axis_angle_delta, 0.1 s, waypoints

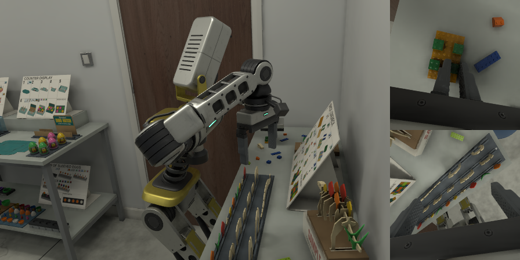R 340 -260 298, 0 0 -100, -41 -91 0, 110. L 237 503 25, -6 46 -89, 99 13 0, 14. Base. Camera 514 -1011 651, -40 85 -34, 92 39 -10

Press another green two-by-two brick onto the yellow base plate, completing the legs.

right position: 0.0 -0.1 0.0
left position: 0.0 0.0 -0.3; rotation: 0.43 -0.86 -0.26 0.6; gripper: 0.0
base: 0.0 0.0 0.0
